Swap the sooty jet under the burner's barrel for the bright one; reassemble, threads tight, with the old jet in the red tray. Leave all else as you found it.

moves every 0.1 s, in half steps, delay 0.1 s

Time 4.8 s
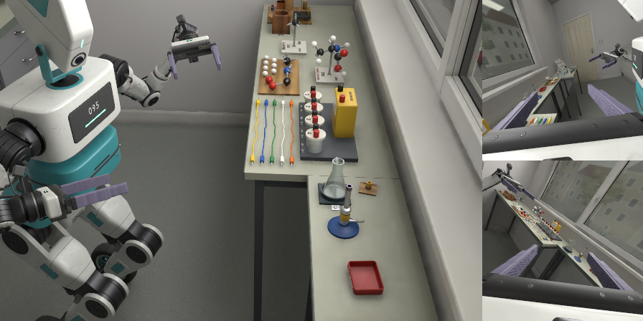C536 R422689488584509553552459425128e311734465 L461678611521507403403512480128e404734678

hold
R500496500 L500496500
R500484500e500484500 L500484500e500484500
R500470500e499468503 L500470500e497468499
R500458500e500458500 L500458500e500458500
R500450500e502454493 L500450500e506452505
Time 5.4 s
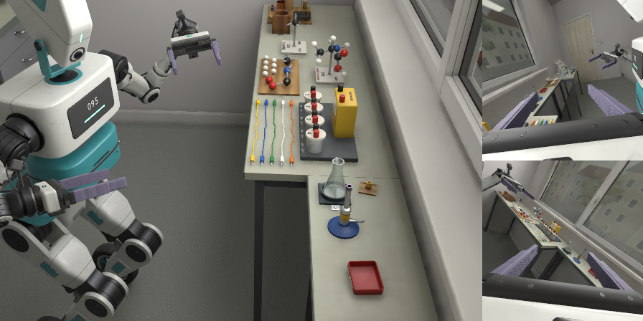C536 R422683488584509553552459425128e312728464 L461671611521507403403512480128e404728678

R500450500e502454493 L500450500e506454505
R500458500e501460497 L500458500e500460500
R500462500e501462502 L500462500e499462498
R500462500e499462503 L500462500e499462498
R500460500e500460500 L500460500e500460500
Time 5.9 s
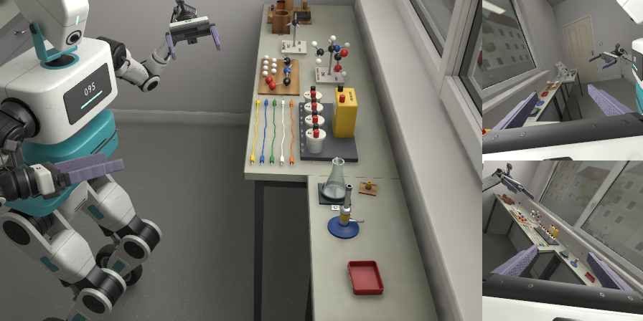C536 R422670488584509553552459425128e312716463 L461659611521508403403512480128e405716679

R500460500e500460500 L500460500e500460500
R500460500e500460500 L500460500e500460500
R500468500e498464507 L500468500e495466497
R500480500e495474512 L500480500e492476494
hold
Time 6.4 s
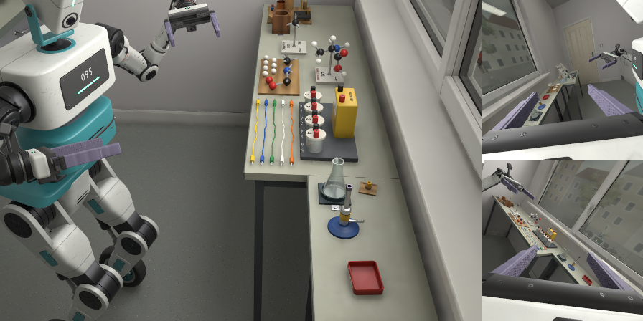C536 R422661488584509553552459425128e311706464 L461650611521507403403512480128e404706678

hold
hold
hold
hold
B500500497
B500500486
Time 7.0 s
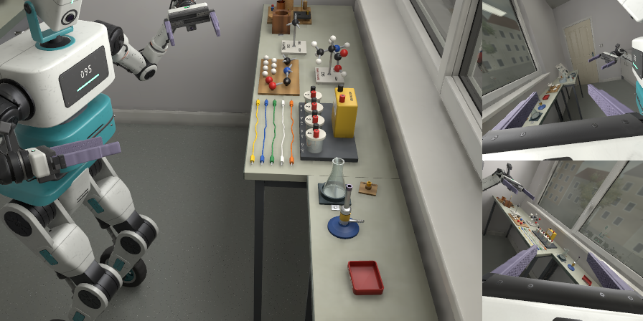C536 R422661488584509553552459425128e311706465 L461650611521507403403512480128e404706678

B500500469
R499500498 L499500498 B500500453
B500500442
R497500499 L499500498 B500500438
B500500440
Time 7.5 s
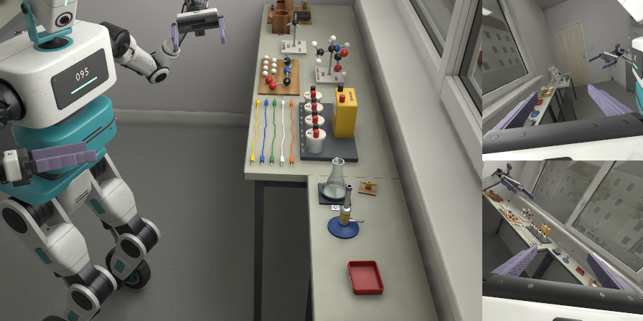C536 R408661478592509539539459418128e293706475 L466650594505507400401512496128e423706668

B500500447
B500500459
B500500476
R503500501 B501500492
L501500504 B507500500
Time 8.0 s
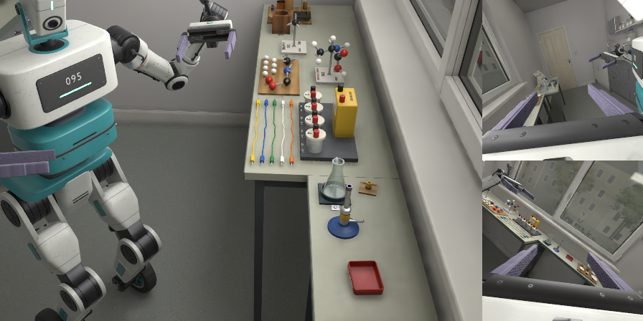C536 R393661472597508524526459412128e281706484 L469650576490507401401512511128e435706658

B515500502
L503500497 B524500501
B533500500
R502500499 B541500499
B548500500
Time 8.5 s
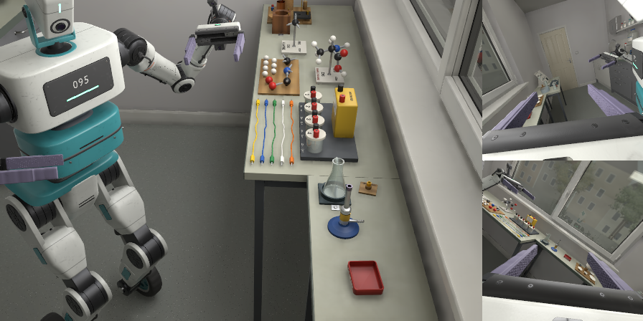C536 R401661466597508525526459413128e289706478 L477649571490507401401512510128e443706652

B554500500
B558500500
B562500500
B565500500
B567500500
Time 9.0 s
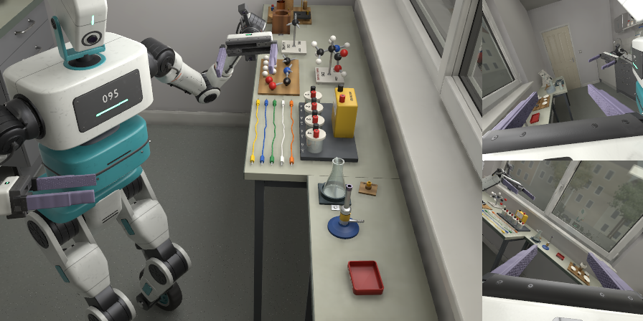C536 R428661445597509525526459413128e319706454 L504650550490507401401512511128e473706629

B568500500
B567500500
B565500500
B562500501
B558500501
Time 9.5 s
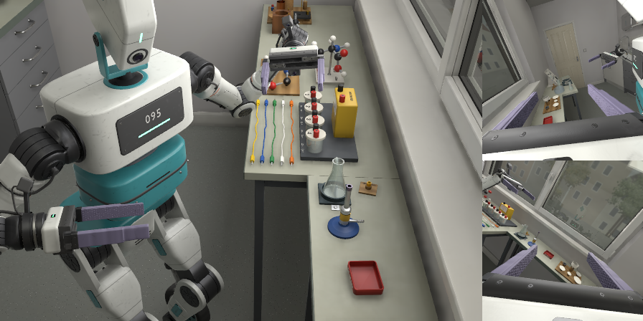C536 R458661421596509525526459413128e348706431 L533650526490507401401512511128e502706606

B552500500
B546500500
B539500500
B532500500
B524500500
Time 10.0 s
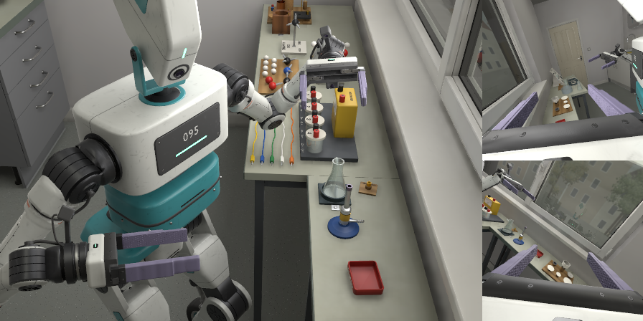C536 R479661405596509525526459413128e368706416 L554650510490508401401512511128e521706591

B515500500
hold
B500500508
B499500524
R502500499 L501500502 B500500541
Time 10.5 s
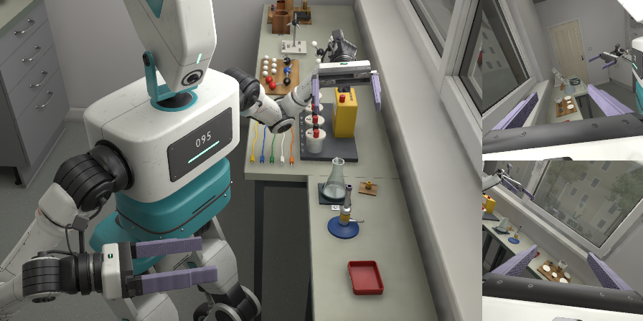C536 R484661403596508527528459413128e373706411 L558649509492507401401512509128e521706591

B501500554
R503500501 L499500503 B501500561
B500500562
B500500558
L500500500 B500500548
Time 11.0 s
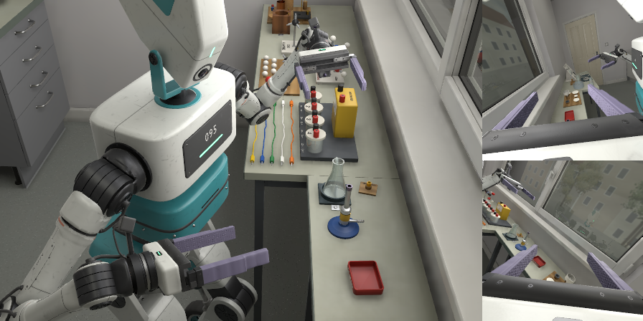C536 R505661413588509547546459421128e395706397 L553650533514507401402512487128e499706605

B500500533
R497500499 B500500515
L501500497
R499500498
hold
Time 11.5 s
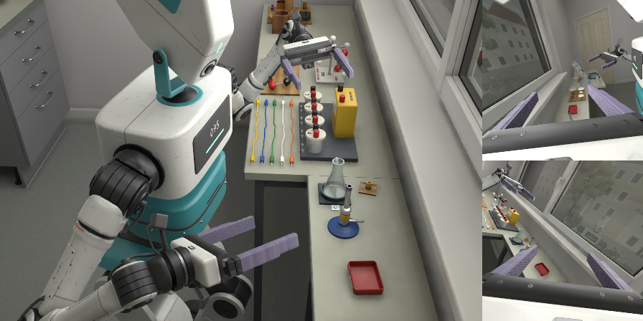C536 R512661418584509554552459425128e401706394 L550650542522507403403512479128e492706608

hold
R517516501506500506480 L496506489505506496460
R535536506515502514500 L492514475512512490460
R553550515521502519500 L489520466516518484460
R563560526524500522500 L485524461518522484500
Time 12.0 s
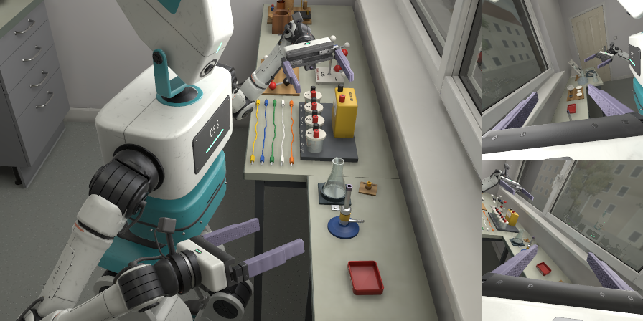C536 R517666419584510554554469422128e402704391 L549652538516512402403518486128e495704609

R569562539523498526500 L485526459520524483500
R568562550519498528500 L485526459519524481500
R563560560514498525500 L488526462519522481500
R558556565512498524500e572470448 L489528466520522483460
R554550571508496525500e591502469 L492528469520522483460
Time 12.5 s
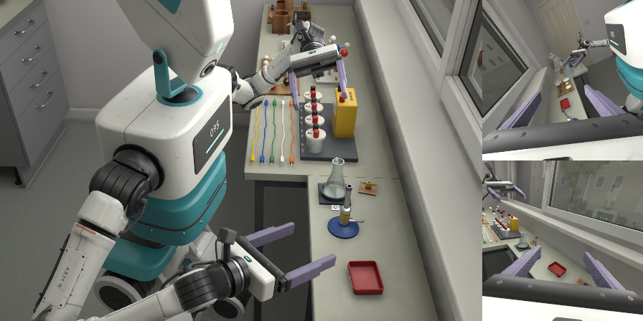C536 R535683433579520559560497420108e415694376 L545659527498530405407535513090e504695613

R549548577505496523500 L492528469520524483500
R544546585502496520500 L492528469519524481500
R538544589498496520500 L493528471519522481500
R535540592495496516500 L496526474520522483500
R531540591492496515500 L499526477518522484500
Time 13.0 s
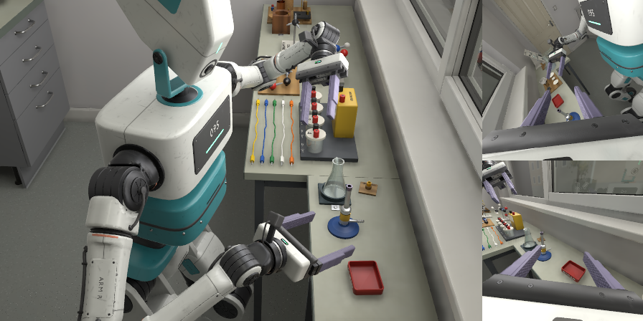C536 R548697455571533562562511423108e443706381 L543667518483549415420544541061e513677618

R523538585490496514500 L501526483516520484500e530436501
R516534579488498510500 L503522484514518485500e539476484
R513534580485498507500 L503522482516518484500e554512464
R511540587482498504500 L504526480518522484500e563516453
R509550583482498502500 L507526481520524483500e565510446
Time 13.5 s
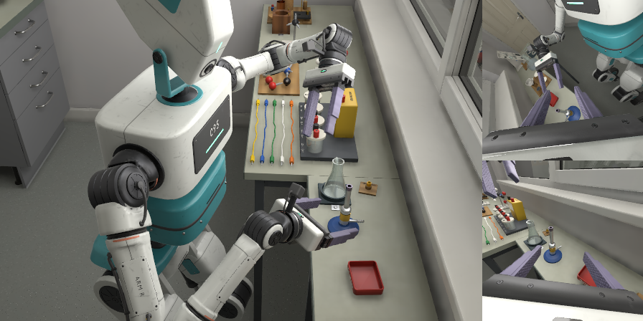C536 R553707479566547559563508423108e463715397 L543674513476566428438546563061e526672612

R509560568484500501500 L509524482519522481500
R511558547489500499500 L511522482519522481500
R510548526 L512522484519522481500
R507530510 L514522485519522481500
R503512503500500500500 L515520487519524481500e539480452
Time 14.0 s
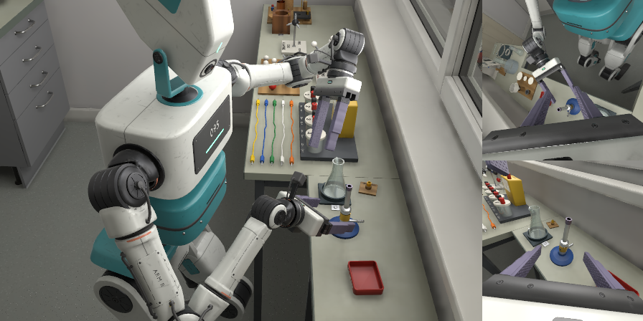C536 R556722493565553554564500423108e466720407 L546681508475582448462541583061e541673595

L519518486519524481500e535466458
L521516487520522483500e531464459
L521516487520522483500e527464464
L523518486519522481500e524464463
L525514486519522481500e523464459
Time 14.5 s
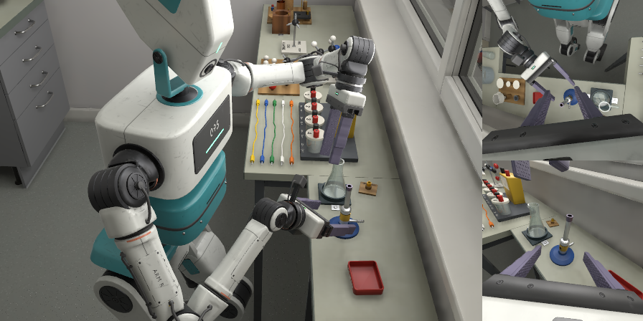C536 R556723493565553554564500423108e466720407 L552686504480594471488527595061e549663584

L527510487519524481500e520462458
L529508487519524481500e517460461
L531508486519522481500e515460462
L529512487517522482500e510464465
L524518490516520484500e507464468
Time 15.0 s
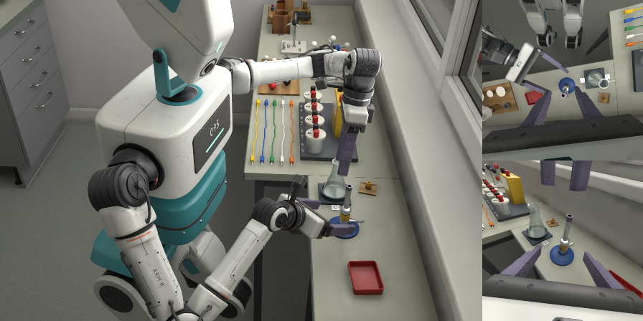C536 R556722493565553554564500423108e466719407 L560689501493599492514508599061e554652572

L518524492513514488500e503472482
L513530494e499484498
L505528496e498494507
hold
hold
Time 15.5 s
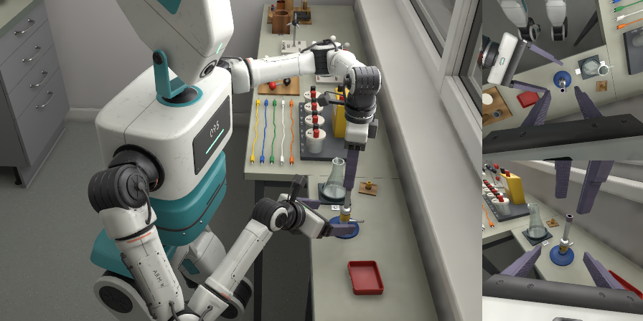C536 R556722493565553554564500423108e466720407 L563696499500600500523500597061e554648571

hold
L500500500
hold
hold
R514514510500500500494 L502526499500504500489e499494503
R527530521 L504556499500508500479e498500507
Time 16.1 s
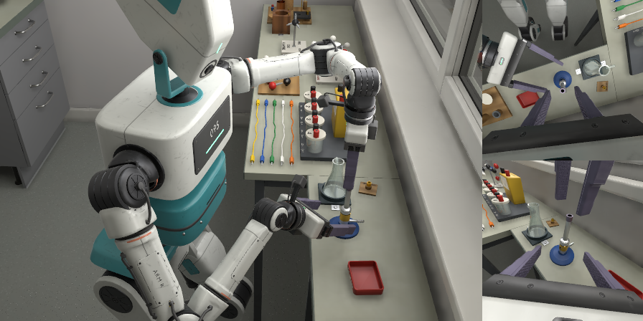C536 R557723493565553554564500423108e466720408 L563696499500600500523500597061e554648571

R533536523 L506578498500510500500
R529534520 L504588499500512500500
R521528514 L500580500500512500500
R514524512 L500562500500508500500
R509522510 L500542500500504500500
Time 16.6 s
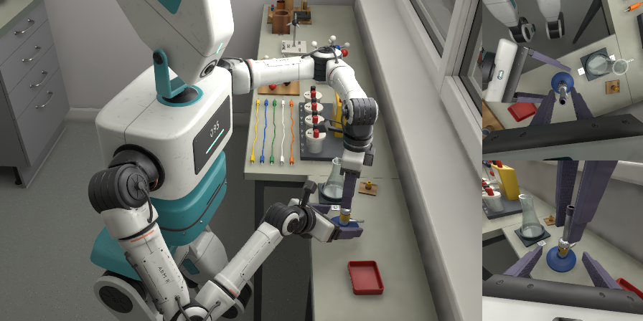C536 R564732499565553554564500423102e469721414 L564717499500600501533500595040e554656572

R509518508 L500528500
R505510503 L500514500
hold
hold
R500500500500500500460 L500500500500500500460
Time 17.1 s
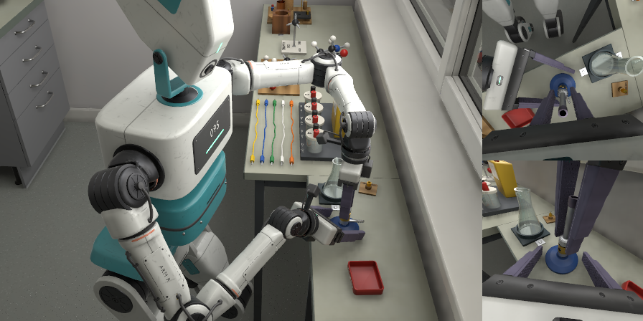C536 R566735500565553554564500423102e469721415 L564723498500600500534500594040e554658573

R500500500500500500460
R501500502500500500460
hold
hold
R499500498500500500460
R500500500500500500490
R500500500500500500490
R500500500500500500490
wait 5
R500502500 L500500500500456500500
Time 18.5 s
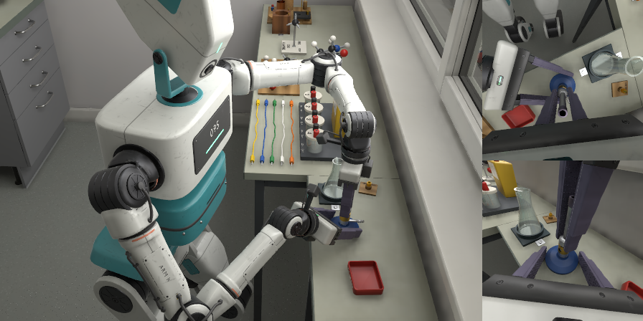C536 R566735500565553554564500423082e469721415 L564723498500600500534500594026e554658573

R500504500 L500500500499410498500
L500500500499394498500
L500500500500394500500
L500500500498394501500e500496500
L500500500498394501500
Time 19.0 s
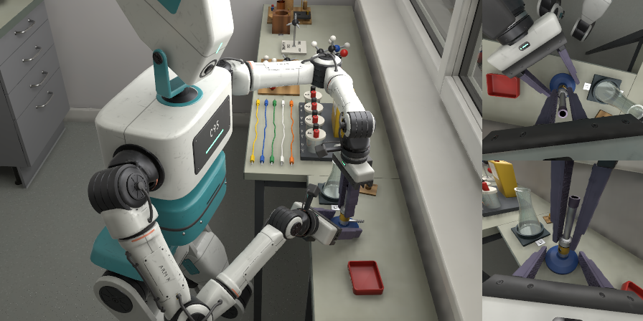C536 R566735500565553554564500423082e469722415 L564723499500600500452500588026e554658573

L500500500500394500500
L500500500500394500500
L500500500500394500500
L500500500500394500500
L500500500500394500500
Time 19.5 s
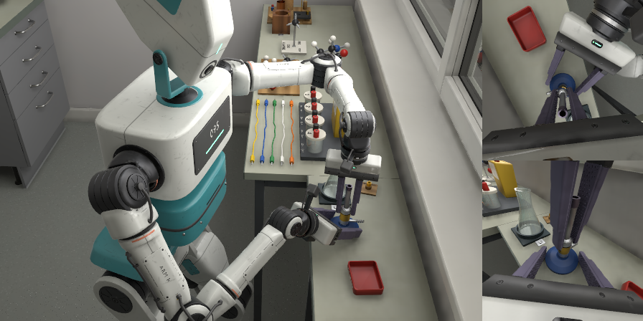C536 R566735500565553554564500423082e469722415 L564723499500600500400500505026e554659573

L500500500500394500500
L500500500500394500500
L500500500500394500500e500496500
L500500500500394500500
L500500500500394500500
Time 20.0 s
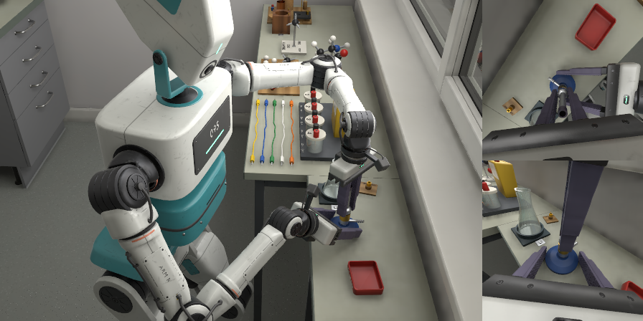C536 R566735500565553554564500423082e469721415 L564723499500600500443500418026e554659573

L500500500500396500500
L500500500500396500500
L500500500500394500500
L500500500500394500500
L500500500500394500500
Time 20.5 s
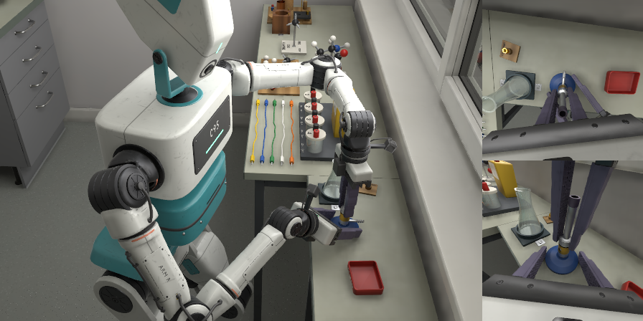C536 R566735500565553554564500423082e469721415 L564723498500600500540500408026e554660573

L500500500500394500500e500498500
L500500500500394500500
L500500500500400500510
L500500500500436500509
L500500500500476500500
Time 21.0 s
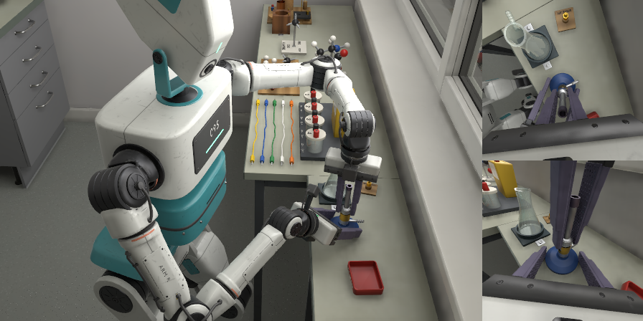C536 R566735500565553554564500423082e469721415 L564722498500600500598500479026e554661573

hold
hold
hold
hold
L500500500500546500500
L500500500500592500500
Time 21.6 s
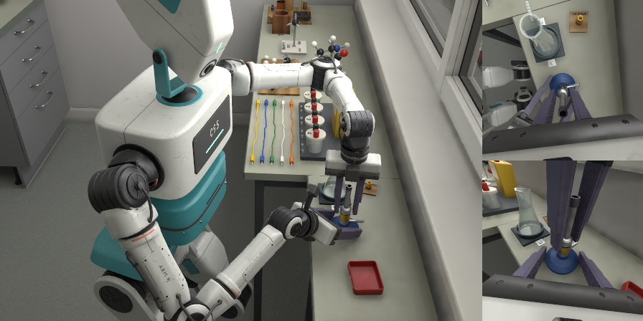C536 R566735500565553554564500423082e469721415 L564722498500600500595500470035e554661573

L502500499500608500500
L502500499500608500500
L500500500500608500500
L500500500500608500500e501488502
L500500500500608500500
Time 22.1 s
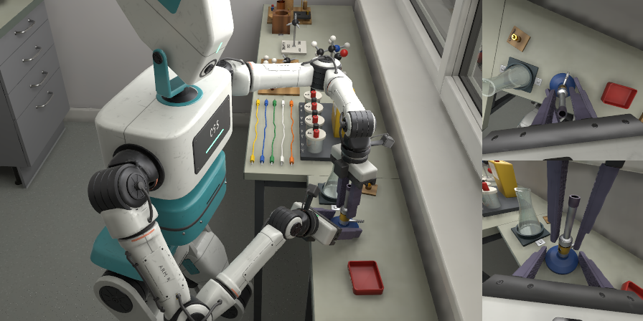C536 R566735500565553554564500423082e469721415 L564722498500600500523500403035e554660573

L500500500500608500500
L500502500500608500500
L501502502500608500500
L501500502500608500500
L500500500500608500500
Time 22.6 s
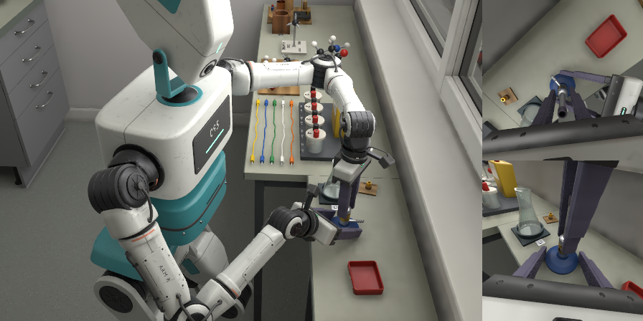C536 R566735500565553554564500423082e469721415 L564723499500600500428500431035e554659573

L500500500500608500500
L500500500500610500500
L500500500500610500500
L500500500500608500500
L500500500500608500500e500494500
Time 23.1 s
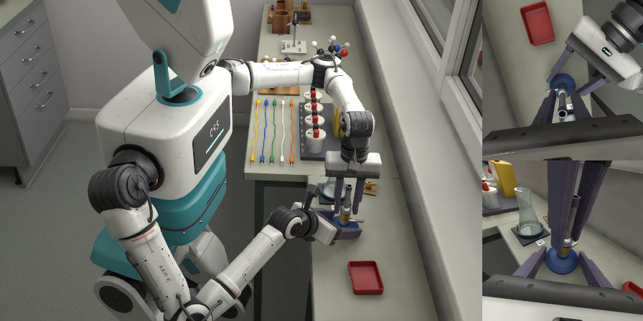C536 R566735500565553554564500423082e469721415 L564722498500600500404500528035e554659573

L502500499500608500500
L500500500501608502500
L500502500501608502500
L500500500500608500500
L500500500500608500500
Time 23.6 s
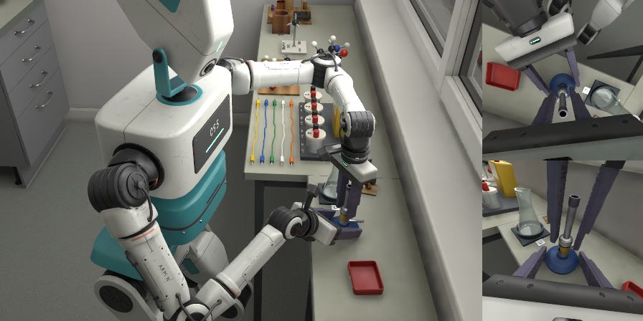C536 R566735500565553554564500423082e468721415 L564723498500600500475500597035e554658573

L502500499500608500500
L502500499500608500500
L500500500500608500500e501490502
L500500500500608500500
L500500500500608500500
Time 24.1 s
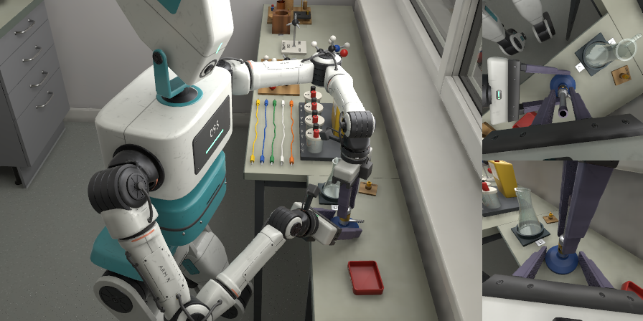C536 R566735500565553554564500423082e469722415 L564723498500600500571500571035e554657573

L500500500500602500500
L500500500500562500500
L500500500500520500500
hold
L500500500500500500465
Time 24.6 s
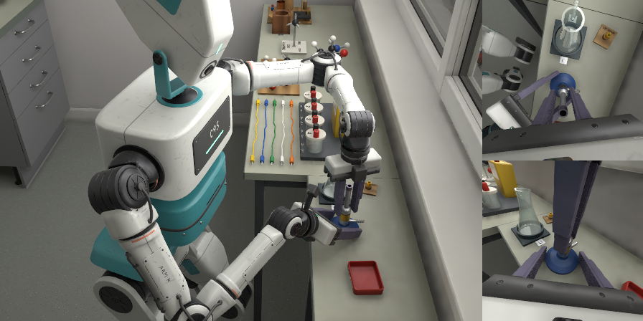C536 R566735500566553554564500423082e469722415 L564722498500600500596500529035e554657573

hold
hold
hold
L500500500500492500500
L500500500500454500500
L500500500500414500500
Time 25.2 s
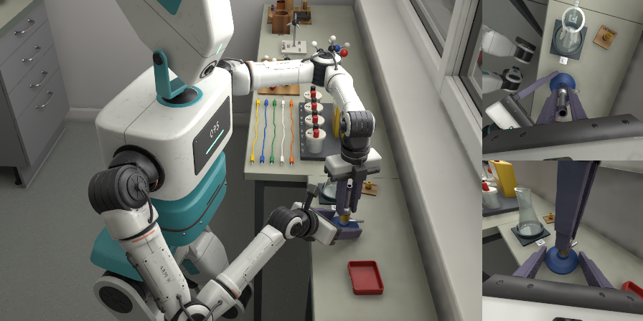C536 R566735500565553554564500423082e469722415 L564722498500600500593500536026e554657573

L500500500500396500500
L500500500500392500500
L500500500500392500500e500496500
L499500498500392500500
L499500498500392500500
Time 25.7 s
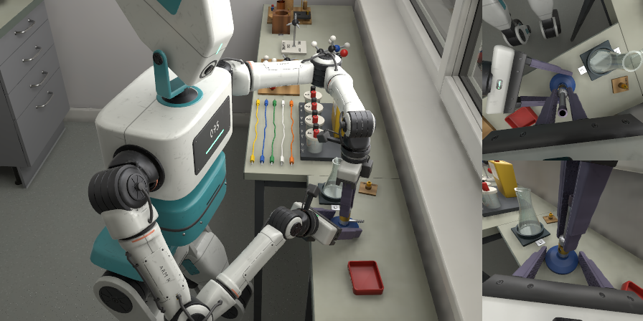C536 R566735500565553554564500423082e469721415 L564722498500600500520500598026e554657573

L499500498500392500500
L499500498500392500500
L499500498500392500500
L499500498498392501500
L499500498498392501500e500496500
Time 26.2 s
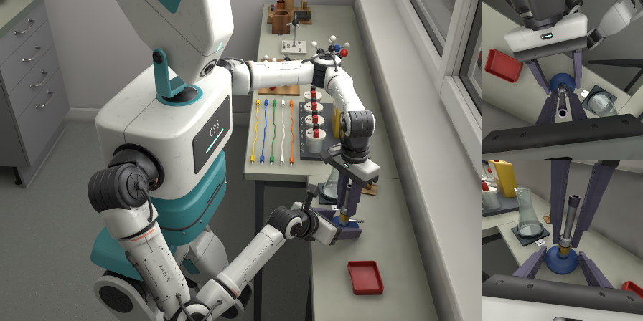C536 R566735500565553554564500423082e469721415 L564722499500600500426500567026e554659573

L499500498500392500500
L499500498500392500500
L499500498498392501500
L499500498498392501500
L501500497500392500500
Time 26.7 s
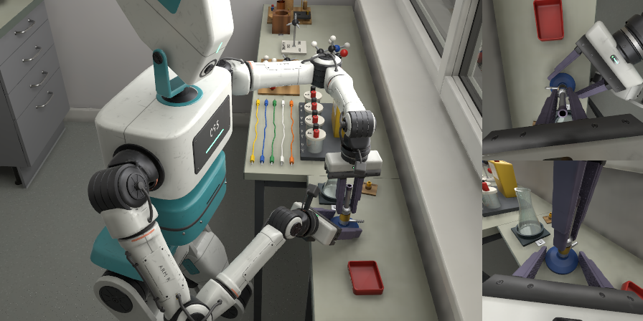C536 R566735500566553554564500423082e469721415 L564722499500600500404500470026e554659573

L501500497500392500500
L501500497499392498500
L501500497499392498500e500498500
L501500497500392500500
L502500499500392500500
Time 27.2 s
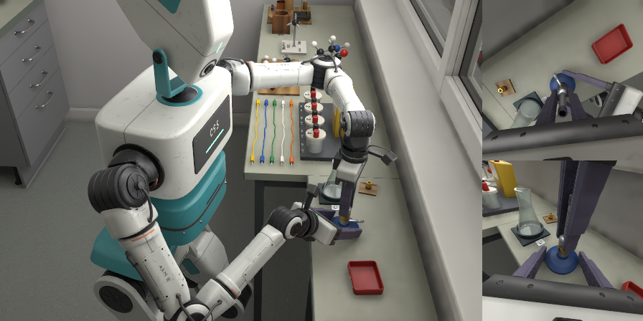C536 R566735500566553554564500423082e469721415 L564722499500600500477500403026e554659573

L502500499499392498500
L502500499500392500500
L502500499500392500500
L502500499500392500500e500498500
L500500500500392500500
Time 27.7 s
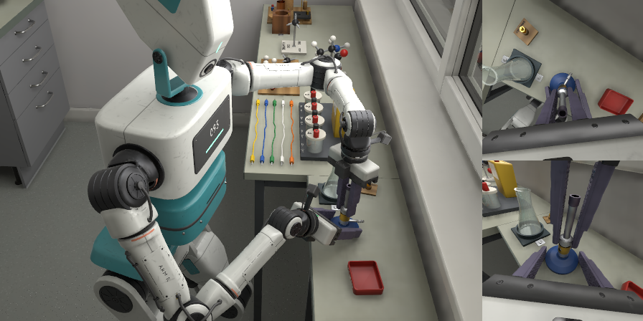C536 R566735500566553554564500423082e469721415 L564722498500600500572500430026e554660573

L500500500502398499510
L500500500500436500509
L500500500500474500500
hold
hold
